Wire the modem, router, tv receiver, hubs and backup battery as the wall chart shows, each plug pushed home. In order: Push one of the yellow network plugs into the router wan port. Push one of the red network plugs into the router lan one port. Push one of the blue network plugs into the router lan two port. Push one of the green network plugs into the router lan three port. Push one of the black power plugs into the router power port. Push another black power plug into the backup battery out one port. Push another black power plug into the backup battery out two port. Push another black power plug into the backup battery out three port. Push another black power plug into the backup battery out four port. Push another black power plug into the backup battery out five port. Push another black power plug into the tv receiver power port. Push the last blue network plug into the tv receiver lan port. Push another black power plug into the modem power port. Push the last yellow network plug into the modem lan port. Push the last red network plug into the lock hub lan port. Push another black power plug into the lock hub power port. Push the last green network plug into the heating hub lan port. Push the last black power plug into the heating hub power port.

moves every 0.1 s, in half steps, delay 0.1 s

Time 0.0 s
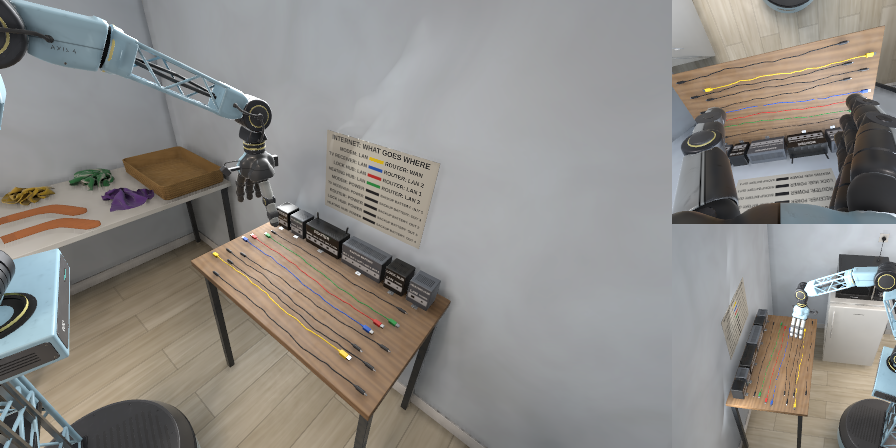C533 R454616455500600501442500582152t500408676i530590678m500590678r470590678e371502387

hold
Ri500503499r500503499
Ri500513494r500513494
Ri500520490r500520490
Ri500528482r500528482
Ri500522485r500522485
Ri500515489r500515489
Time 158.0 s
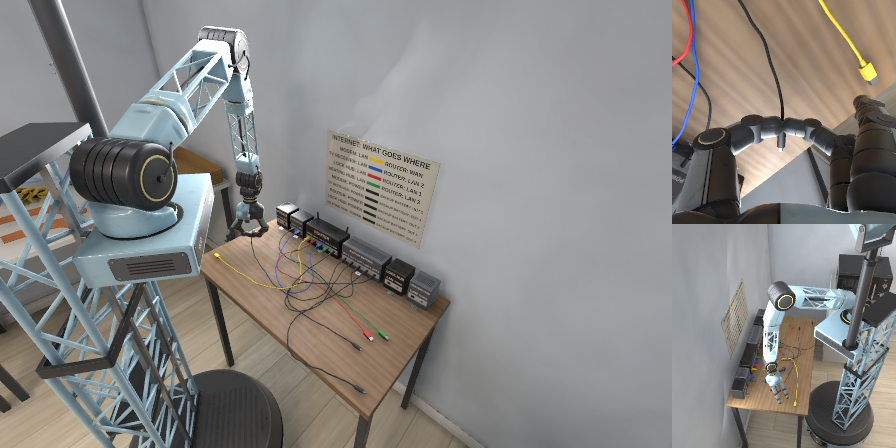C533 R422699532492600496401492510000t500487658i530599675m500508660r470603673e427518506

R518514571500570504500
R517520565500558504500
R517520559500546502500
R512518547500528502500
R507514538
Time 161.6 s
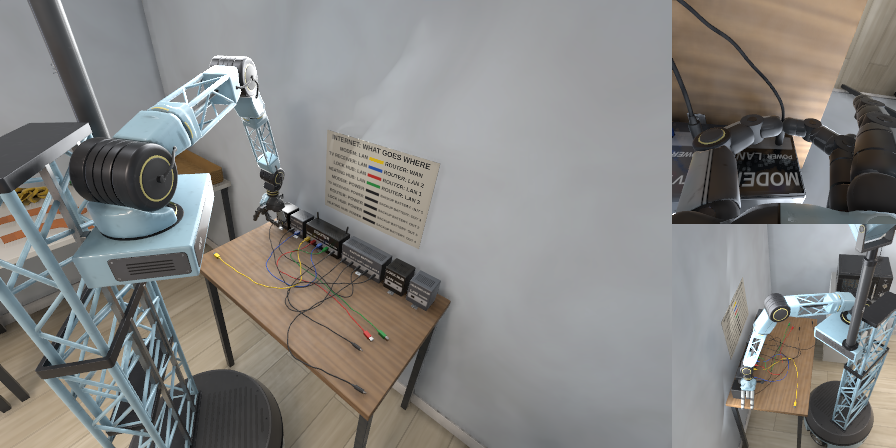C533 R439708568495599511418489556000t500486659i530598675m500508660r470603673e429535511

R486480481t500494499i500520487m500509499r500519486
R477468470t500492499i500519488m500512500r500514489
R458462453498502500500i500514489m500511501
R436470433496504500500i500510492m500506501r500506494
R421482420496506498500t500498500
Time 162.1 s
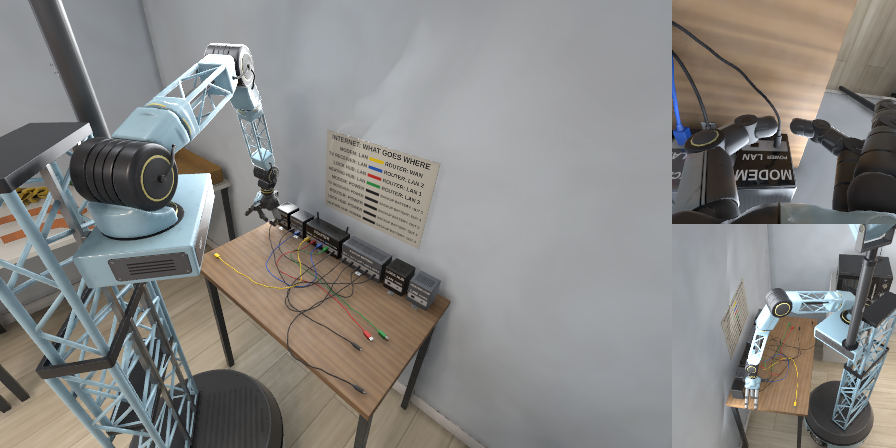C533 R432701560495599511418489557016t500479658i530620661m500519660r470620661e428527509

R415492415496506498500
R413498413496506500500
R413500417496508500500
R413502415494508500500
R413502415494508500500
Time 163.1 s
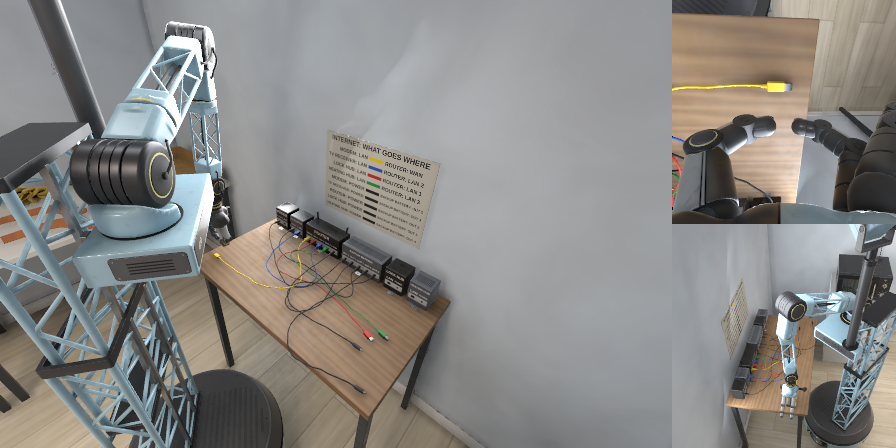C533 R386700515496600504427494568018t500478658i530625657m500520660r470624657e400516507

R461500461498502500500
R480502480
hold
hold
hold
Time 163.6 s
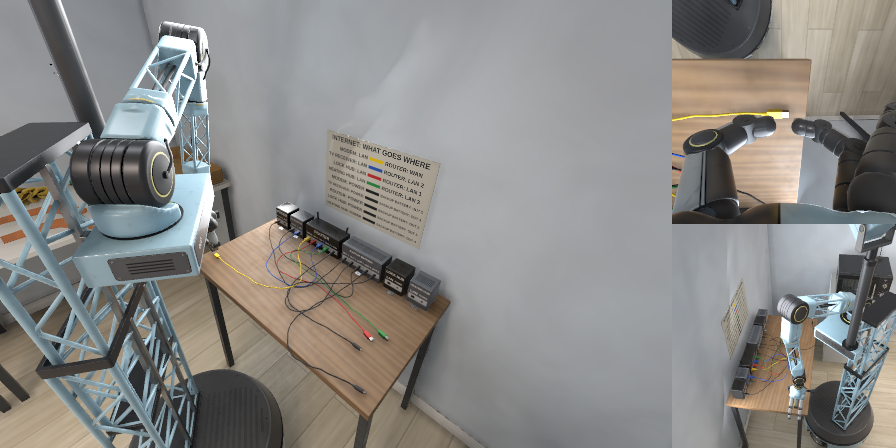C533 R380701509496600504428495569018t500478658i530625657m500520660r470624657e397516507

hold
R502498500500486500500
R506498500500468500500
R510500499500452500500
R512500499500440500500
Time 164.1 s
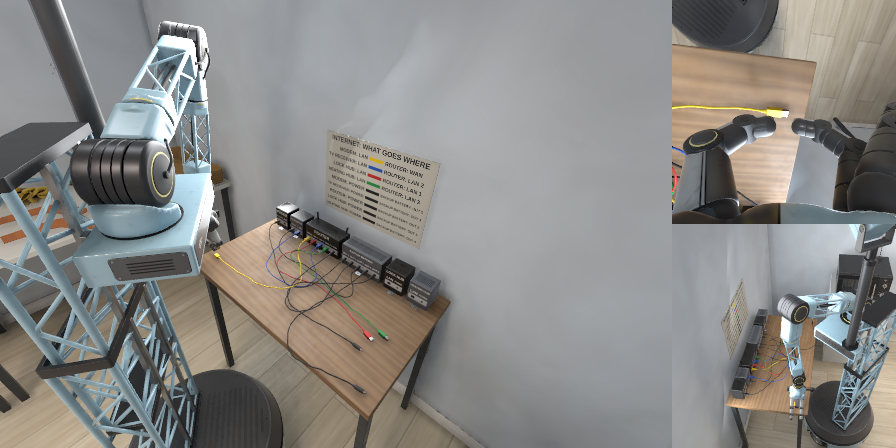C533 R381701509495600503415495552018t500478658i530625657m500520660r470624657e397516507

R512500499500434500500
R510498499500432500500
R510500499500430500500
R510500499500430500500
R510500499500432500500
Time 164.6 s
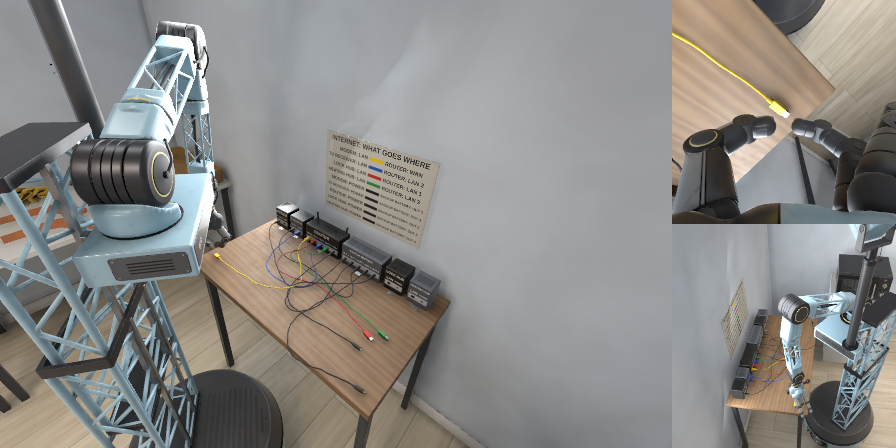C533 R384701509495600500400495498018t500478658i530625657m500520660r470624657e396516507

R510498499500432500500
R512498499500432500500
R512500499500436500500
R510500499500448500500
R508500499500462498500
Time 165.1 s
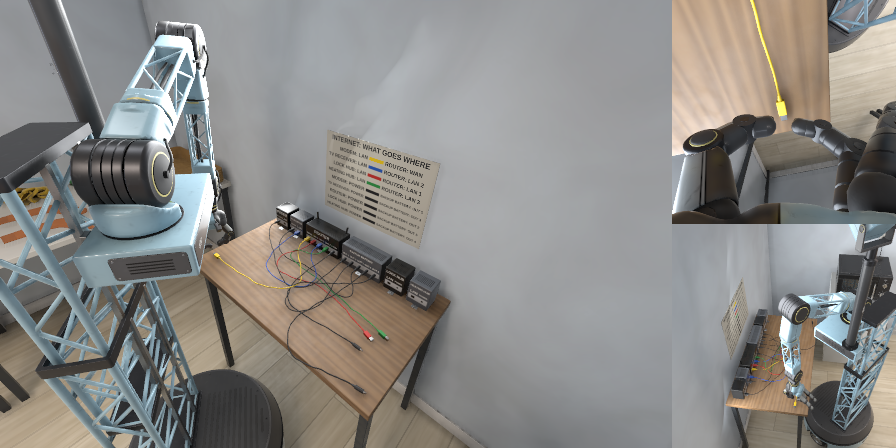C533 R387700509495600497423494437018t500478658i530625657m500520660r470624657e395516507

R504500500500480498500
R500500498500494500500
hold
R502498500500500500500
R500498500
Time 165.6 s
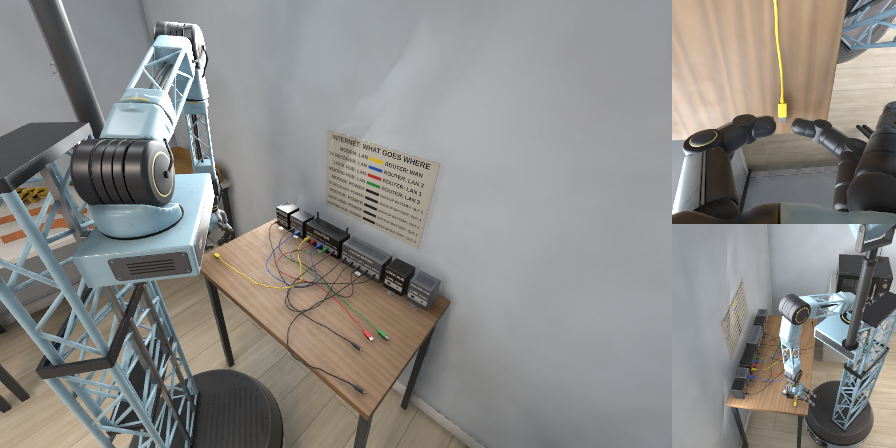C533 R388700509496600496429495430018t500478658i530625657m500520660r470624657e395516507

hold
hold
hold
R505520494498496500500
R509540487498494502500
R511556487498492502500
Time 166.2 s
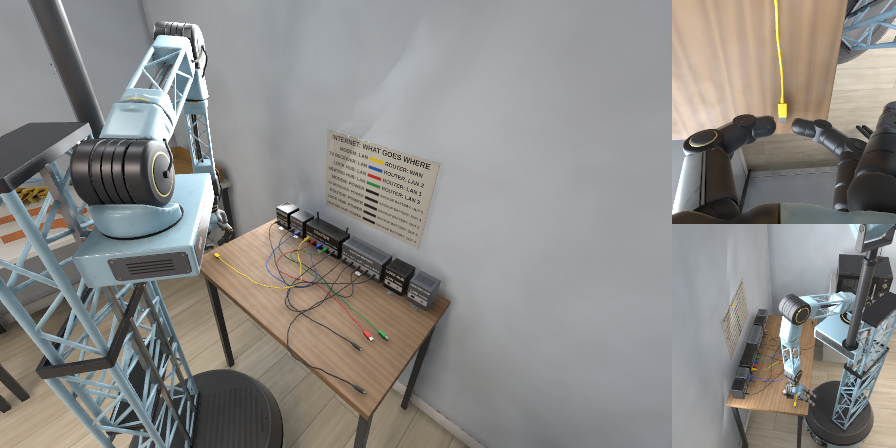C533 R388702509496600496430495429018t500478658i530625657m500520660r470624657e395517507

R507558491498490502500
R503548494
R502534498
hold
R500504498
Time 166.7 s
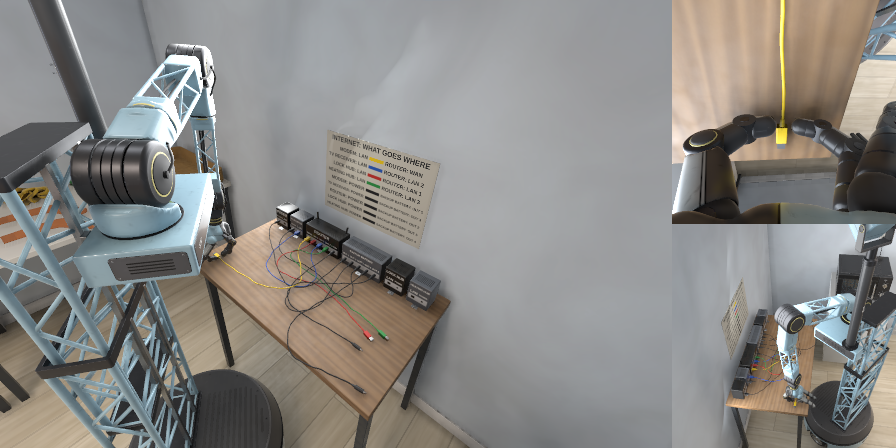C533 R389715507495600494434492425018t500478658i530625657m500520660r470624657e397530512

hold
Rt500503500m500498500
R500500500t500506500m500495500
hold
Rm500495500
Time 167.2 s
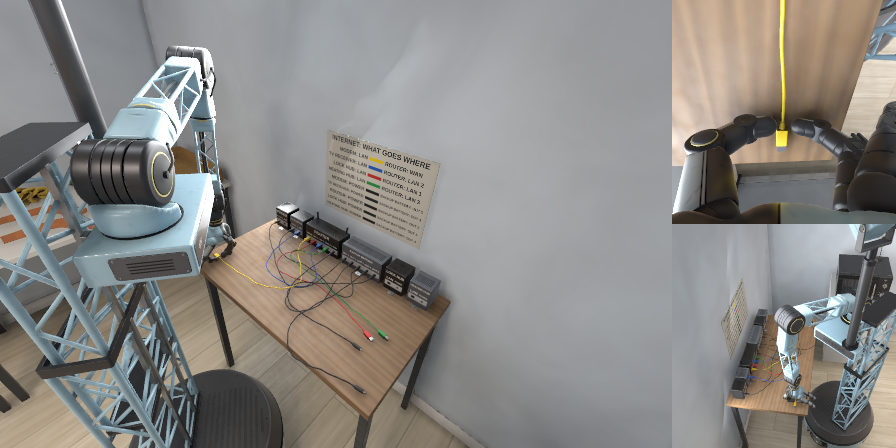C533 R389715506495600494434493425013t500481658i530625657m500517660r470624657e397531512

Rt500503500m500495500
Rt500503500m500495500
Rt500503500m500495500
Rt500504500m500495500
Rt500504500m500496500
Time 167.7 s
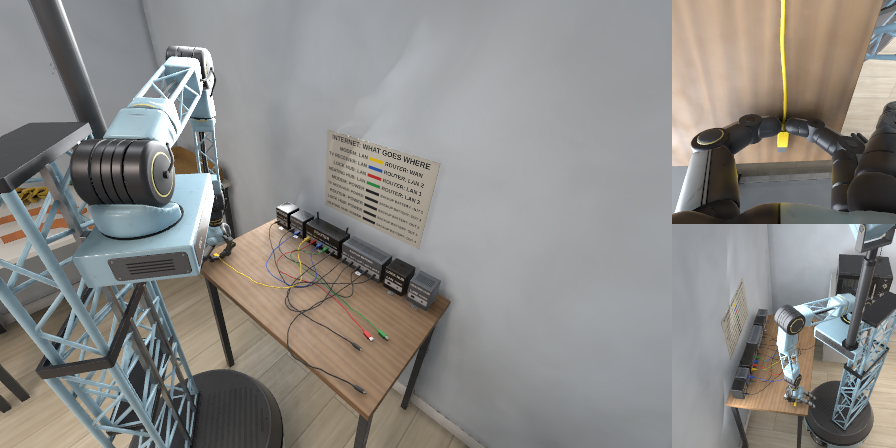C533 R389715506495600494434493425002t500485658i530625657m500511660r470624657e397531512

Rt500504500
Rt500501499i500499501m500497498r500499501
Rt500503497i500496504m500494496r500497503
Ri500492506m500493496r500494505
Rt500503498i500491507r500492506
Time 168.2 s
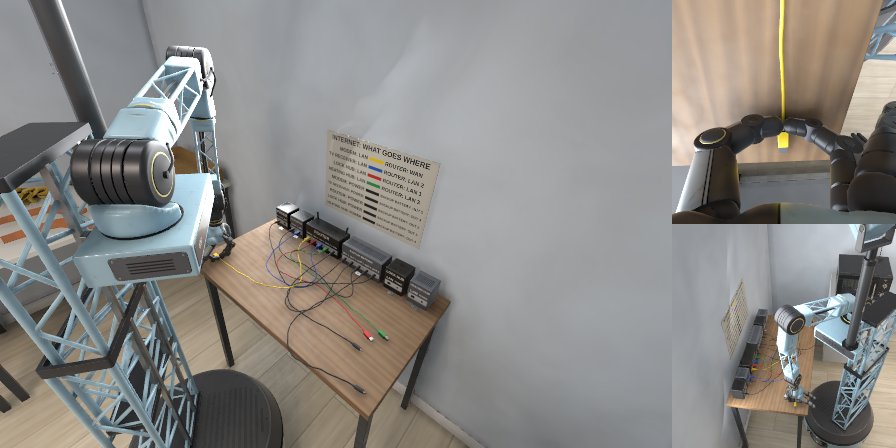C533 R389715506495600494434493425000t500487658i530624658m500509660r470624657e397530512

Ri500492506r500492506
Rt500502499i500492506m500496498r500493505
Ri500492505r500495504
R500496500i500494504r500495504
R500482500500502500500i500496502r500496503
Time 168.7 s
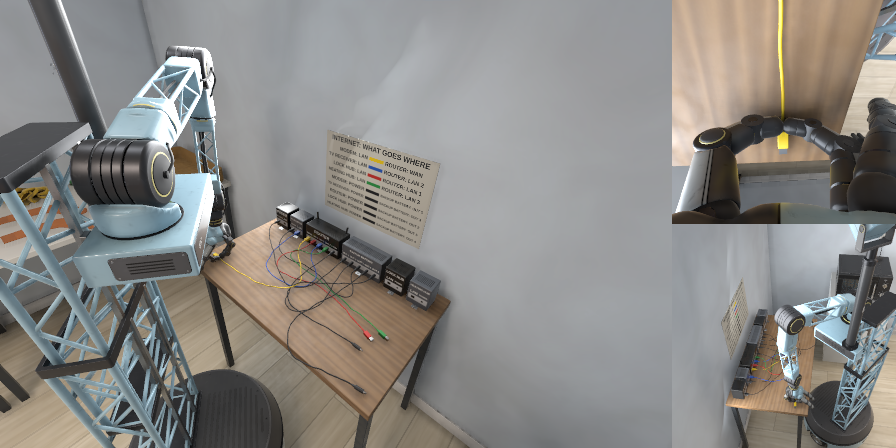C533 R389715506495600494434493425000t500487658i530610668m500508660r470613666e397530512

R504464502500506500500r500495504
R515444513500520500500
R530434528498536498500
R554442546496554498500m500495498r500498501
R569456560496564500500t500503498i500498501m500494497r500498501e587464483
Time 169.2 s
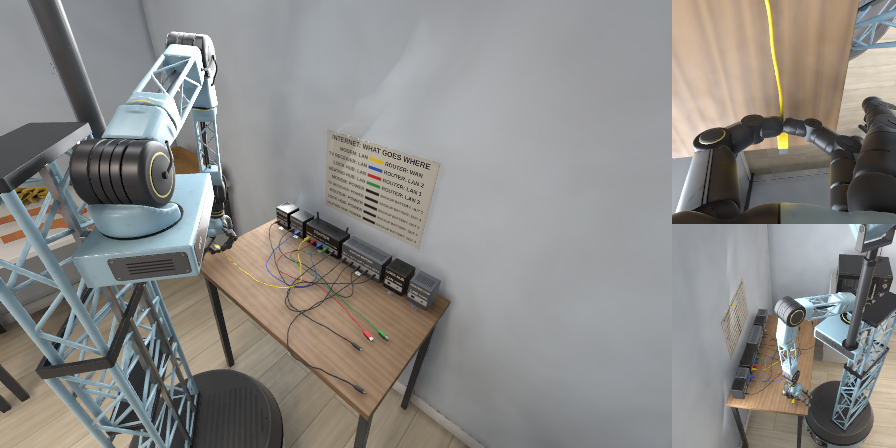C533 R394703511495600495421493439000t500487658i530607670m500508660r470608670e406517508

R576472568496568500500i500495503r500497502e585480487
R576480570496570500500t500504498i500493504m500493496r500494503e575492490
R574492566496570502500i500493504m500492496r500494503e568506494
R574502564496570502500t500505497i500493504m500492495r500495503e558516497
R574514566498568502500i500494503r500494503
